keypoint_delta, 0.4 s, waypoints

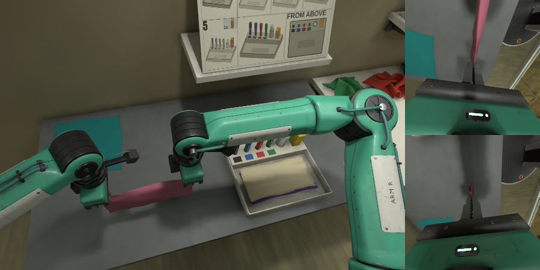R -3 606 275, -1 100 -1, 26 -1 -97, 3. L -207 608 219, -1 100 -1, 26 -1 -97, 3. Base. Camera 1601, 5 82 57, 100 -6 0

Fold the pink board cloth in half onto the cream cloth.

R587500512500499506503499497 L586500511500499507503499499 B500500500
